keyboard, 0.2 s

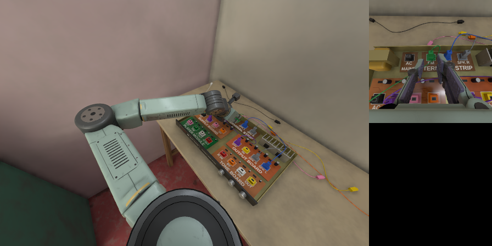R 243 473 466, 58 70 42, 58 1 -81, 30. Base. Camera 548, 0 75 67, 100 0 0

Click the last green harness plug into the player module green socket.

> a9 r30 s2 k3 j3
